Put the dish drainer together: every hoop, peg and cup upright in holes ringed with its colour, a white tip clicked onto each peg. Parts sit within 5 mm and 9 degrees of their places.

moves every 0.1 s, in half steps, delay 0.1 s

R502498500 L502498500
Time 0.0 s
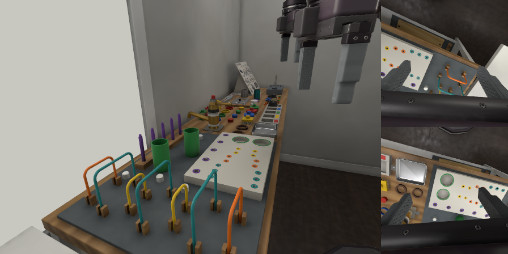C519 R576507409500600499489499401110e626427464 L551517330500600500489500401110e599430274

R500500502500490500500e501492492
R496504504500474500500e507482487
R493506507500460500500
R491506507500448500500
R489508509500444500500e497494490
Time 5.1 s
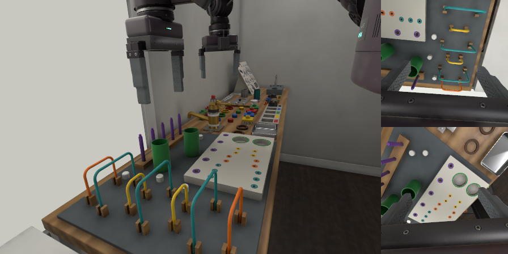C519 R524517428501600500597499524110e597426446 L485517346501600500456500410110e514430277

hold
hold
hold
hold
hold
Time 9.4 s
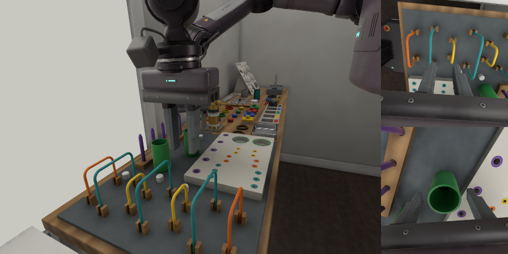C519 R497561404500600500600500507070e558454429 L496536325500600500410500544026e511441257

hold
R503498501
L503498501
R503498501501500502495
hold
hold
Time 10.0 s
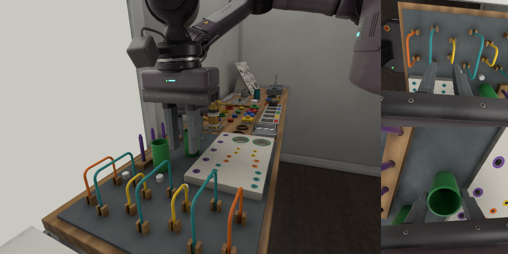C519 R497562404500600500600500507051e558455429 L496536325500600500410500544026e511441257

R503482501
R507464501
R523448502
R543442506
R569452509
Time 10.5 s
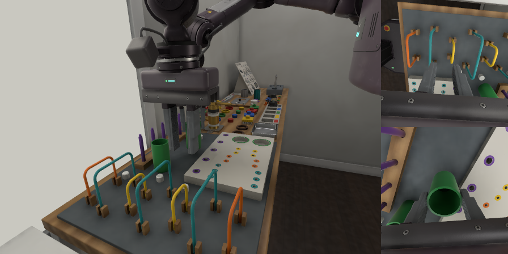C519 R500554404499600501600501507051e561451432 L496536325500600500410500544026e511441257

R592472511e555468549
R602488512
R604498512
R604502512
R602502512
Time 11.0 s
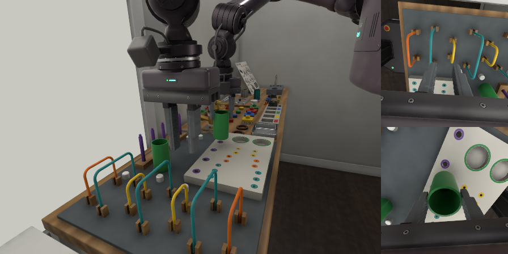C519 R526549407499600500600501507051e576444445 L496536325500600500410500544026e512441257

R604504512e561498537
R603504510e563498534
R597508508e561520537
R587514509e557536539
R560520509e536534524
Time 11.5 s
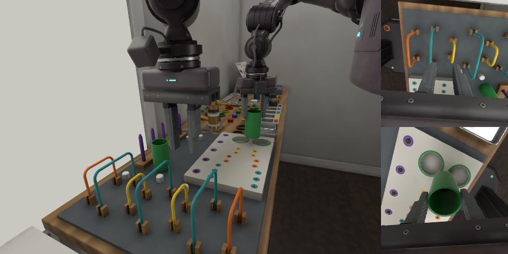C519 R553551409499600500600501507051e595445457 L496536325500600500410500544026e511441257

R533522504e517530516
R513514500
hold
hold
hold
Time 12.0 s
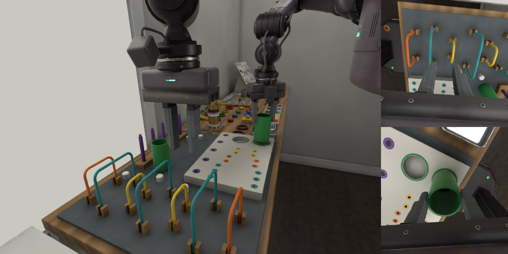C519 R559554410500600500600500507051e600451461 L496536325500600500410500544026e511441257

hold
hold
R502500499
L502498499
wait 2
R501504497
R501508497
R502510499
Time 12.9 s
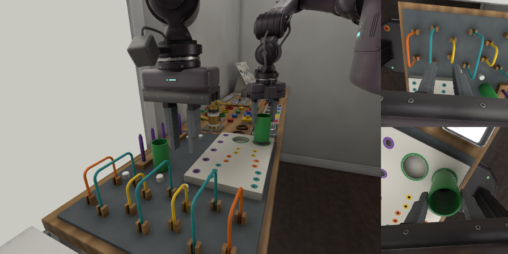C519 R559555410500600500600500507051e600452461 L496536325500600500410500544026e511441257

R502510499e495520503
R504512498e495524504
R504514498e495522503
R502516499500500500500
R502516499
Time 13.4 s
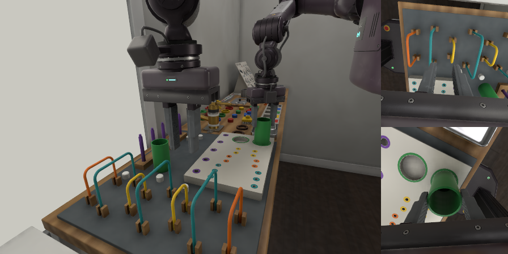C519 R559559410500600500600500507051e598456462 L496536325500600500410500544026e511441257

R502510499
hold
hold
R502500499500500500513
hold
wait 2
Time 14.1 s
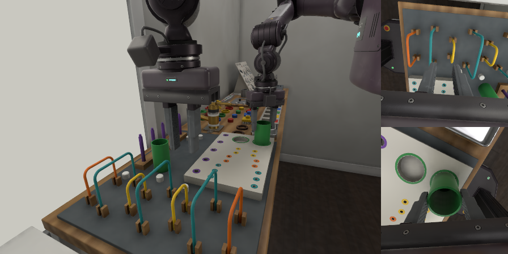C519 R559561410501600500600499507051e597457462 L496536325500600500410500544026e511441257

hold
hold
R503488501
R501472502
R499452498500500500508
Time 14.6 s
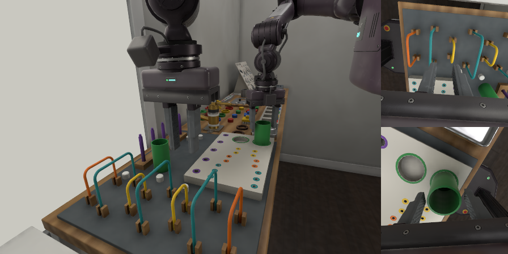C519 R559559410501600500600499507064e598457462 L496536325500600500410500544026e511441257

R496434497
R480434490
R454454483497500499500
R430478476496500500500e444480472
R413494469496500500500
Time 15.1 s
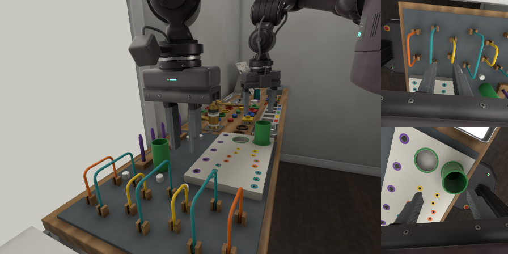C519 R552545407501600499600499507072e598450460 L496536325500600500410500544026e511441257

R405504466496500500500
R405506466496500500500
R406504468496502502500
R406504468495500503500
R408506467494500501500e436508447
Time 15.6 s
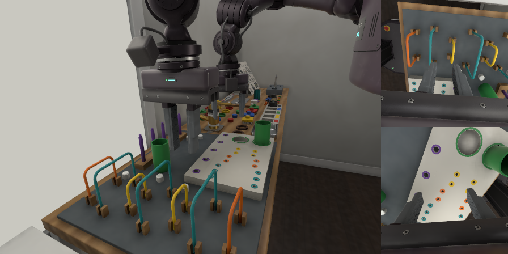C519 R525546398501600495600499507072e578450449 L496536325500600500410500544026e511441257

R406506468496500500500
R406504468496500502500
R405504466495500503500
R406504468494500501500
R407504470
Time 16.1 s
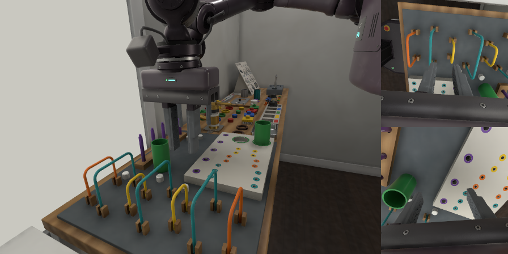C519 R498548389501599490600499507072e561453432 L496536325500600500410500544026e512441257

R410508471496502502500
R415512473495502503500
R434516479
R463522489498500501500
R486520498
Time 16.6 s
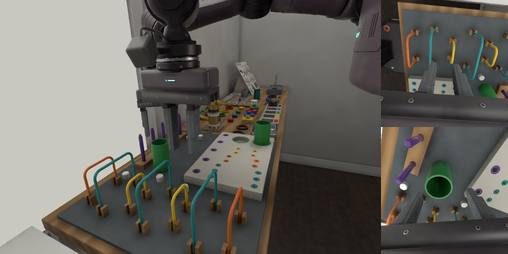C519 R475552382501599487600500507072e548462408 L495536325500600500410500544026e512441257

hold
R504500503
hold
hold
hold
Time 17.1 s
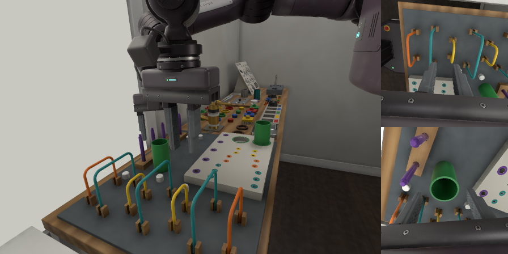C519 R474554382501599486600500507072e547465403 L496536325500600500410500544026e512441257

hold
R508500503
R511500504
R508498503
hold
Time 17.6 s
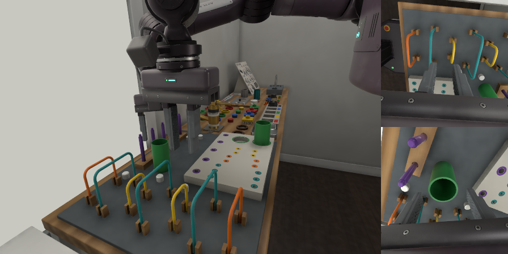C519 R474554382501599486600500507072e547465404 L496536325500600500410500544026e512441257

hold
R504508503
R502518504
R504526503
R504528500501500502475
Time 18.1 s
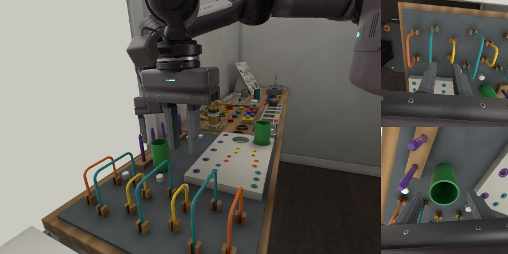C519 R474556382501599486600500507072e547466403 L496536325500600500410500544026e512441257

R503524501
R505520502
R507512501
hold
hold
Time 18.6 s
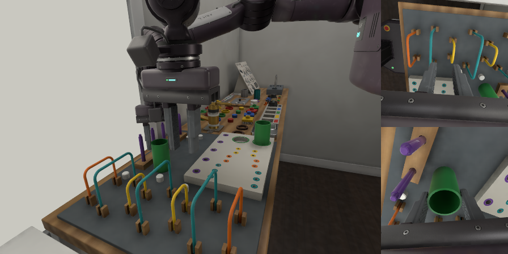C519 R474562382500599487600500507051e546470403 L496536325500600500410500544026e512441257

hold
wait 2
R505486502
R509466505
R523446511500498500500
R544438521499496498500e519442557
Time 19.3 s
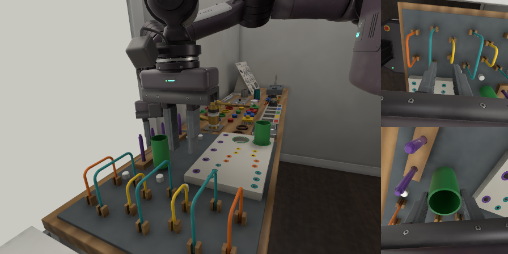C519 R475557383501599487600500507050e547468404 L495536325500600500410500544026e512441257

R569450535497494499500
R589468545500490500500
R597486548500488500500
R597498548499488498500
R597502548499490498500
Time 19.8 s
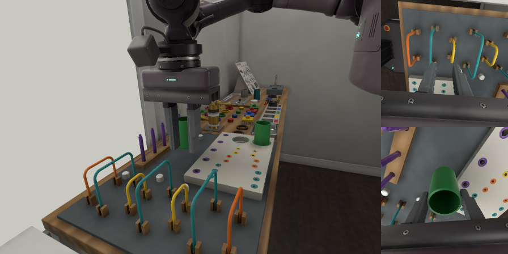C519 R495548393501599487599501515050e558455429 L496536325500600500410500544026e512441257

R597502548500490500500
R598502550500490500500
R598502550499488498500e570486557
R596502551501488497500
R595502549502490499500
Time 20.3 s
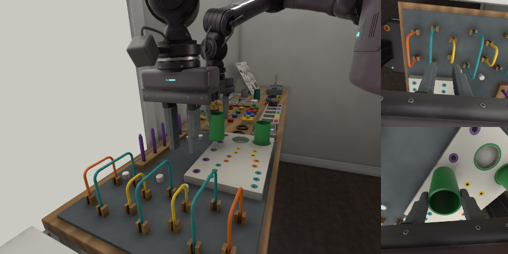C519 R522549407503599486597501525050e577452450 L496536325500600500410500544026e512441257

R593508548500490500500
R584514544499492498500
R559520529499494498500
R532522515502496499500
R513514505
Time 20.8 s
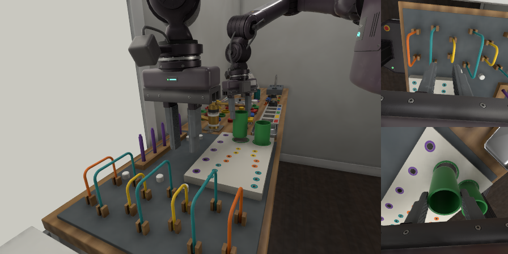C519 R542553417504599486595500532050e597453461 L496536326500600500410500544026e512441257

R504504500
hold
hold
hold
hold
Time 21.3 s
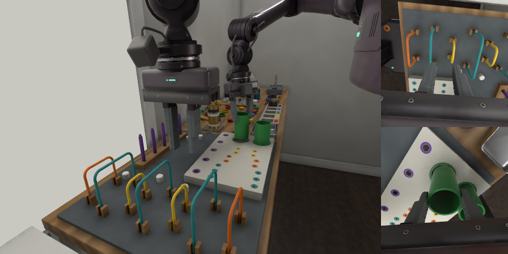C519 R543554418505599487595500532050e598454461 L496536325500600500410500544026e511441257

R497498499
hold
R499498498
hold
hold
R502502499
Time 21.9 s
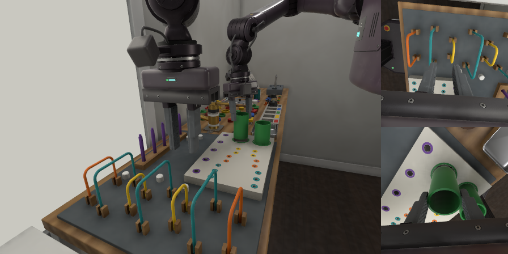C519 R543554418505599487595500532050e597454461 L496536325500600500410500544026e511441257

R502508499
R504510498
R504510498
R502512499
R502516499
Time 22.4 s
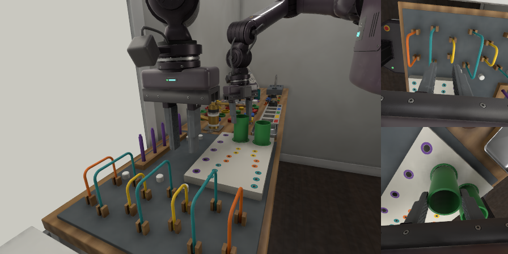C519 R543557417505599487595500532050e597455461 L496536325500600500410500544026e511441257

R502516499
R502516499
hold
hold
hold
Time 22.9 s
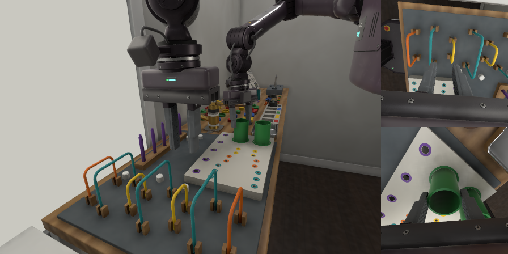C519 R543560417505599487595500532050e595457461 L496536325500600500410500544026e511441257

R502500499500500500513
hold
hold
hold
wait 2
R502488499e499492498 L501504502
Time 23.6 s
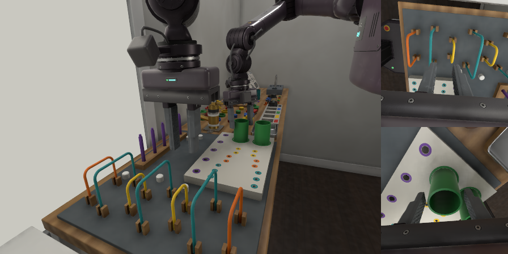C519 R543561417505599487595500532063e595457461 L496536325500600500410500544026e511441257

R502470499e506482499 L498516505
R501446502500500500468e513476498 L494532510
R500424504e521466497 L489548514e472534520
R490412516501500502500e520460495 L487558515e469548522
R476414534504500503500 L489560514e471548523
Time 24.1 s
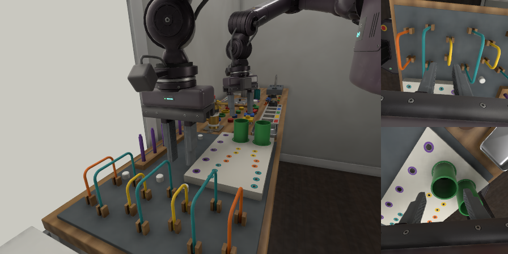C519 R542547419504599487595500532054e599452461 L494545328500600500410500544026e508445261

R463430556505500502500 L492552511
R451456573507500501500 L496538506
R443476584510500502500 L499522503
R440488587510500502500
R440496583508500503500e455494480 L502500499
